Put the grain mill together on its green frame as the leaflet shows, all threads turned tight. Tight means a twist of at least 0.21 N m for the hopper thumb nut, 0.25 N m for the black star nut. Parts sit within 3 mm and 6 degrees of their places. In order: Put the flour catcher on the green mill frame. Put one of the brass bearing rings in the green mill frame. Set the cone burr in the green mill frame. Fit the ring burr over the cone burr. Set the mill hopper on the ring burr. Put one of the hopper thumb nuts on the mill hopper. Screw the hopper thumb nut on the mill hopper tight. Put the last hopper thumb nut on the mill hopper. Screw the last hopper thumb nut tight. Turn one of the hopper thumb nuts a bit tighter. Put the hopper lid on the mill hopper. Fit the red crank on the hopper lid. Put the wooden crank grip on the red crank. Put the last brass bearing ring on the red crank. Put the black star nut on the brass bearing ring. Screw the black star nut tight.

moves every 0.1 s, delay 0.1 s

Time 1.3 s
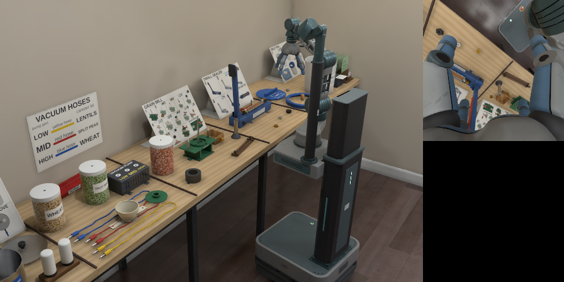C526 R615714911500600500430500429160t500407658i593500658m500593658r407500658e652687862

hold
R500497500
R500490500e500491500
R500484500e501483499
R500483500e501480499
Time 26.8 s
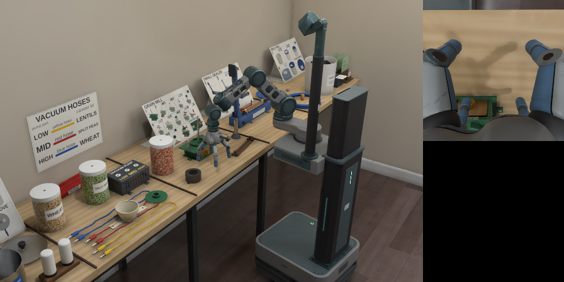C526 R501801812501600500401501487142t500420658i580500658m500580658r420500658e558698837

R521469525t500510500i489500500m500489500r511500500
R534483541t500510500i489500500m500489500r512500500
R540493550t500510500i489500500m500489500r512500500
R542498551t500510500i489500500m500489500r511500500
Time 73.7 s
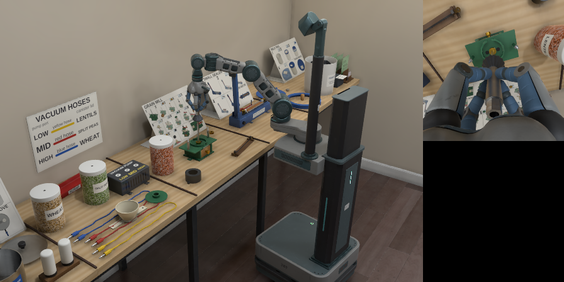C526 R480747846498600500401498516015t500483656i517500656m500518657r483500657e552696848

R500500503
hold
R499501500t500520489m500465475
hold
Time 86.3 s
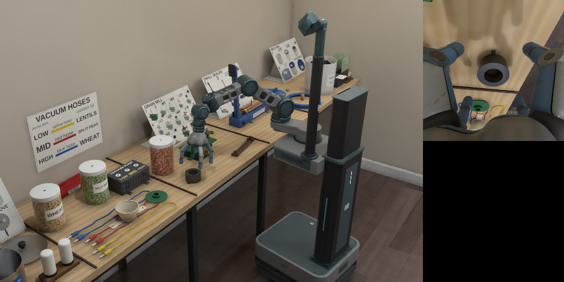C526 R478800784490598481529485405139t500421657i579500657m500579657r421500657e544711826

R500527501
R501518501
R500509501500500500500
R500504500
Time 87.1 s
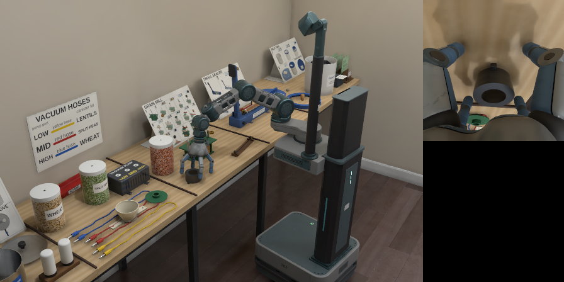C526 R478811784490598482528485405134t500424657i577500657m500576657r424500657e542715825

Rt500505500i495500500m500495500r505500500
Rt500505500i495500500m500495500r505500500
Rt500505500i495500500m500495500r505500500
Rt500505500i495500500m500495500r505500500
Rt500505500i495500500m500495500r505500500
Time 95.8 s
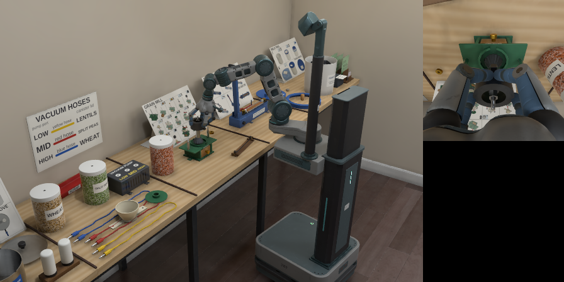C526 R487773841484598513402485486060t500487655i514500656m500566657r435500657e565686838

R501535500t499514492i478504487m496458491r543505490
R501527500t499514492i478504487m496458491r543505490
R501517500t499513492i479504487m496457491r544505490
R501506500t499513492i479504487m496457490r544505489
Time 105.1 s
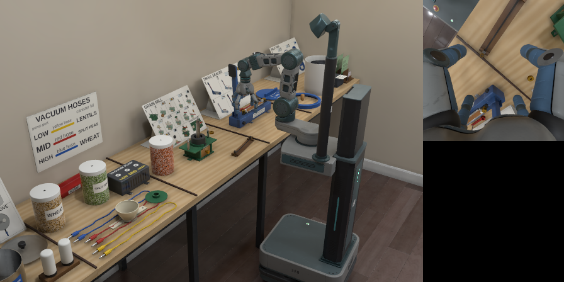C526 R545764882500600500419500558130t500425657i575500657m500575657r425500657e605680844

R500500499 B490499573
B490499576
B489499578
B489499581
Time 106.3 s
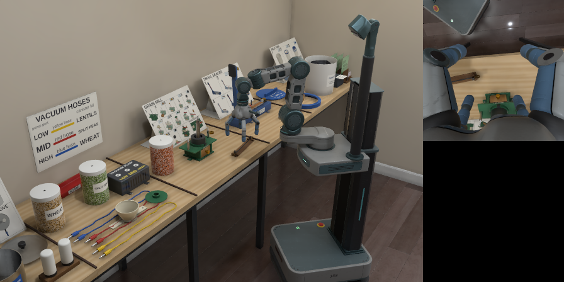C526 R540764795500600501401500489130t500425657i575500657m500575657r425500657e610680806

B490499574
B490499570
B491499566
B492499561
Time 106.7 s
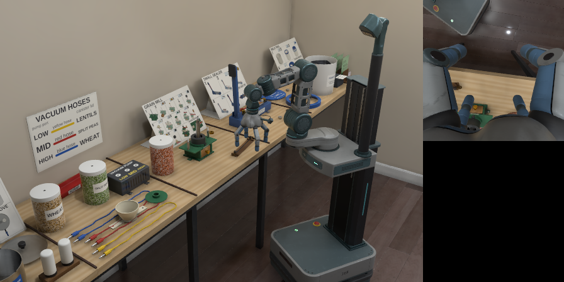C526 R552764770500600501406500467130t500425657i575500657m500575657r425500657e616680797

B492499557
B493499551
R500500501 B494499546
R499500501 B495499539
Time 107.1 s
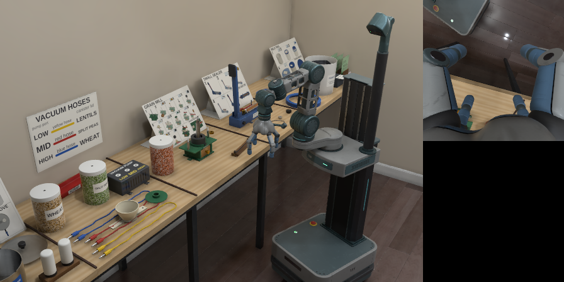C526 R564764753500600501412500452130t500425657i575500657m500575657r425500657e622680791

B495499533
B496499526
B498499520
R499500500 B499499513
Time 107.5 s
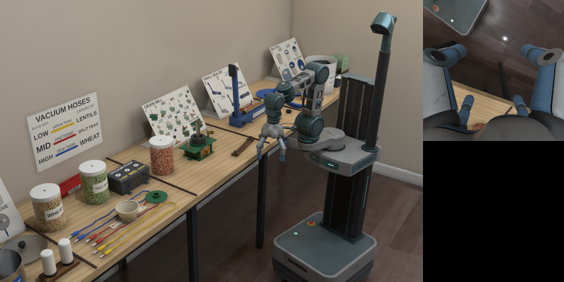C526 R572764745500600501417500444130t500425657i575500657m500575657r425500657e626680788

B499499507
R500500501
hold
hold
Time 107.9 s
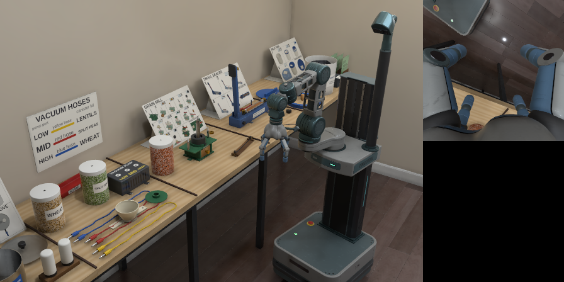C526 R573764744500600501418500442130t500425657i575500657m500575657r425500657e627680788

hold
B500500500
B503500500
B509500500
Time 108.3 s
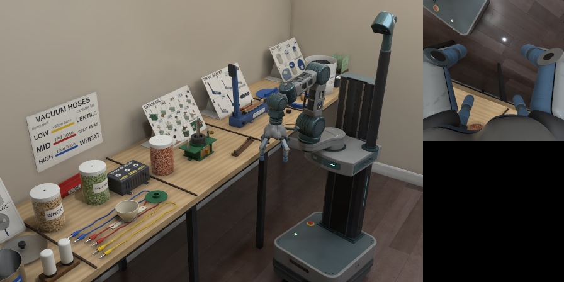C526 R573764744500600500418500442130t500425657i575500657m500575657r425500657e626680788

B518500500
B526500502
B534500504
B542501505
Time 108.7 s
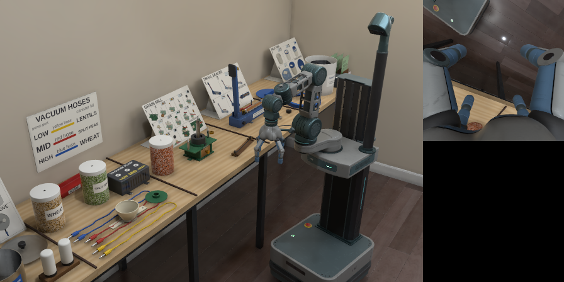C526 R564764738500600500418500443130t500425657i575500657m500574657r425500657e618680781

B549501504
B554501502
B559501500
B563501500
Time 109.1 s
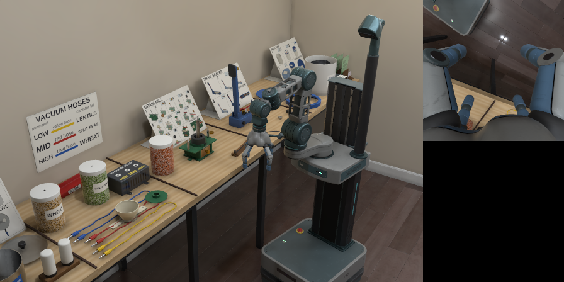C526 R547764721500600500418500443130t500425657i575500657m500574657r425500657e601680765

B566501499
B568501498
B570500497
B570500497
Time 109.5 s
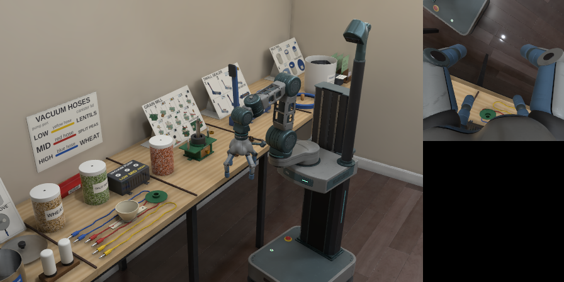C526 R525764701500600500418500443130t500425657i575500657m500574657r425500657e579680745

B568500498
B566500499
B563500498
B559500498
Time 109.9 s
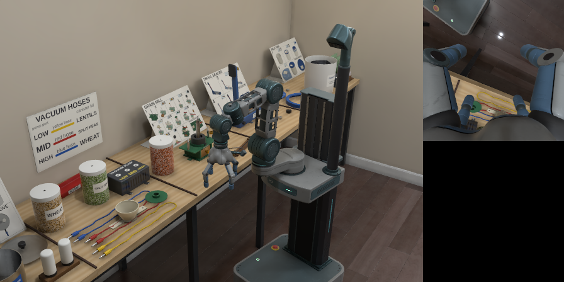C526 R502764682500600501418500443130t500425657i575500657m500575657r425500657e557680726

B553500499
B547500499
B540500499
B533500499
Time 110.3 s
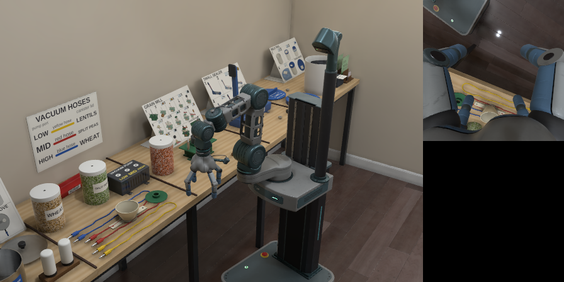C526 R486765669500600501418500443130t500425657i575500657m500575657r425500657e541680712

B526500499
B518500500
B508500500
B504500506
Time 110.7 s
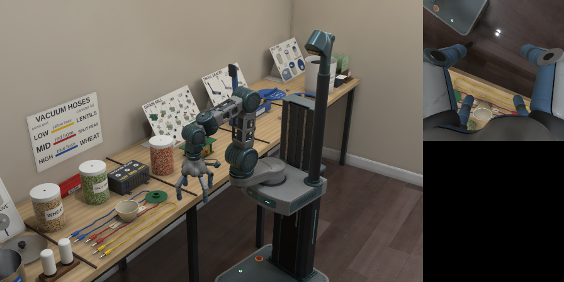C526 R480765663500600501417500444130t500425657i575500657m500575657r425500657e534680707

B509500520
B518501539
R499501497 B524501551
B524501553
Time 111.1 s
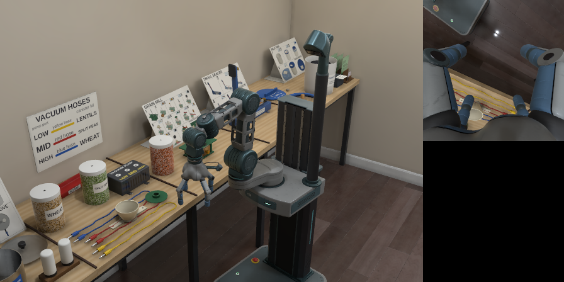C526 R483764649500600500424500436130t500425657i575500657m500574657r425500657e533680698

B520501544
B513501528
hold
R499500502
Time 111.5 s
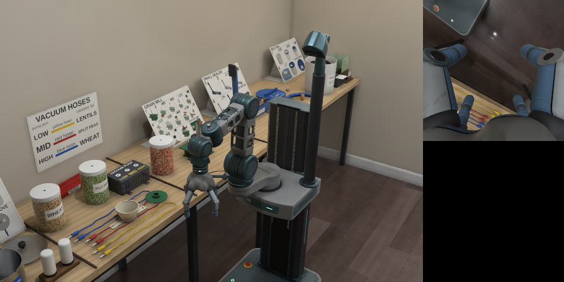C526 R487764636500600501430500429130t500425657i575500657m500574657r425500657e532680689

hold
R500500500
hold
hold
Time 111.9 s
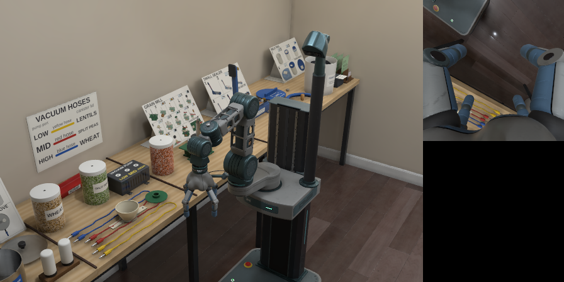C526 R487764637500600500429500429130t500425657i575500657m500574657r425500657e532680690

hold
hold
R500490500
R498481502
R486484509500503500500
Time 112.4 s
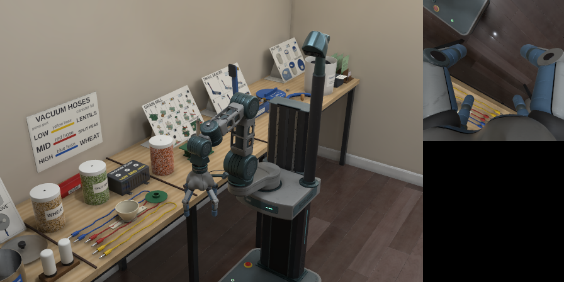C526 R487762637500600500429500429130t500425657i575500657m500574657r425500657e533681691

R472494518500507500500
R460504526500510500500
R453509531500511500500
R451512533500511500500
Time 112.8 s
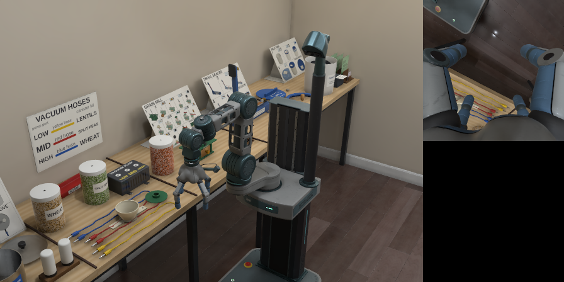C526 R474760645500600500422500437130t500425657i575500657m500575657r425500657e526680691

R450513533500511500500
R451513533500512501500
R451512533500512501500
R451512533500512501500
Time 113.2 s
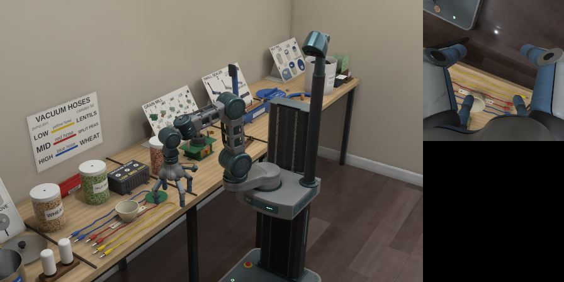C526 R453765659500600500413500451130t500425657i575500657m500575657r425500657e513681691

R450513532500511501500
R450513532500511501500
R450512533500512501500
R451512533500512501500
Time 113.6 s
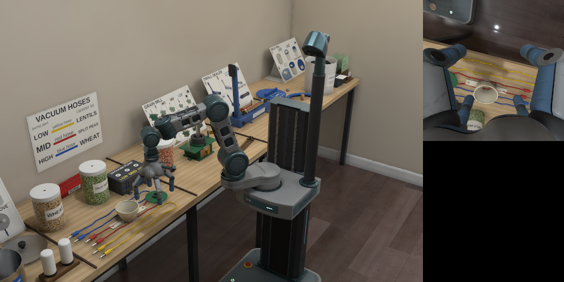C526 R432771673501600500406501466130t500425657i575500657m500575657r425500657e496686693

R451512532500511501500
R452512531500511501500
R454511529500511501500
R461510525500509501500
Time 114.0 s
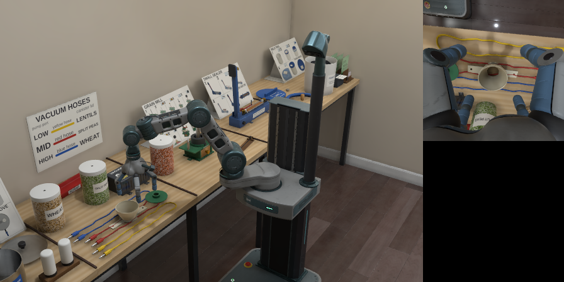C526 R411776687501600500402501482130t500425657i575500657m500575657r425500657e478695698

R471507519500507501500
R484504510
hold
hold
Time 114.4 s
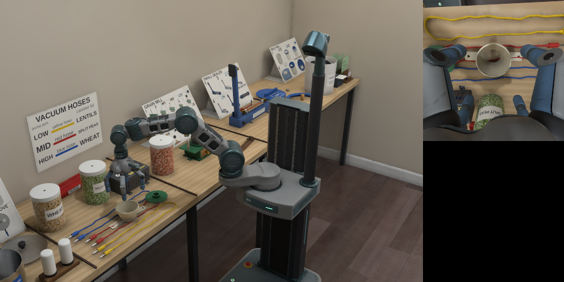C526 R401779694501600500400500490130t500425657i575500657m500575657r425500657e472701701

hold
hold
R500516499
R500532499
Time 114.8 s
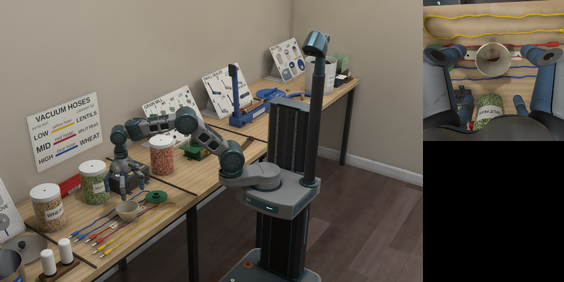C526 R401779694500600500400500490130t500425657i575500657m500575657r425500657e471701700

R500541500
R500541500
R501538500500501500500
R501533500
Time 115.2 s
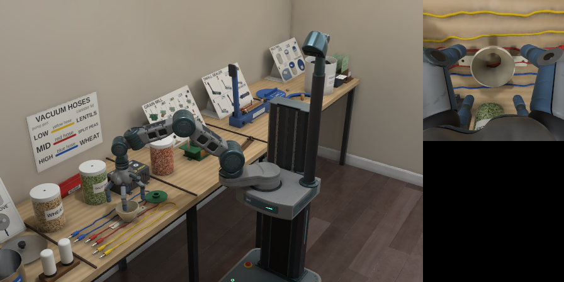C526 R401796693500600500400500490130t500425657i575500657m500575657r425500657e468706700

R500525500
R500517500
R500509500
hold
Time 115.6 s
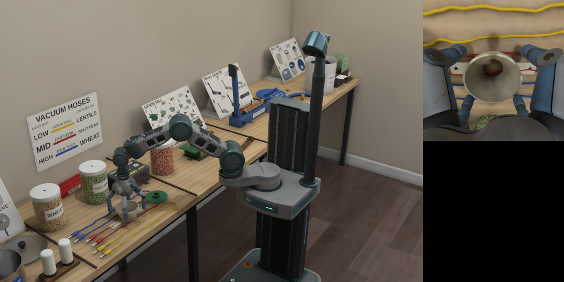C526 R401806693500600500400500491130t500425657i575500657m500575657r425500657e465709699

hold
Rt500505500i495500500m500495500r505500500
hold
Rt500505500i495500500m500495500r505500500
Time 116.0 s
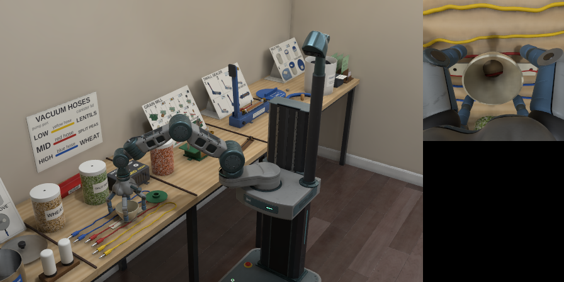C526 R401806693500600500400500491123t500429657i572500657m500572657r428500657e465709699

Rt500505500i495500500m500495500r505500500
Rt500505500i495500500m500495500r505500500
Rt500505500i495500500m500495500r505500500
Rt500505500i495500500m500495500r505500500
Rt500505500i495500500m500495500r505500500
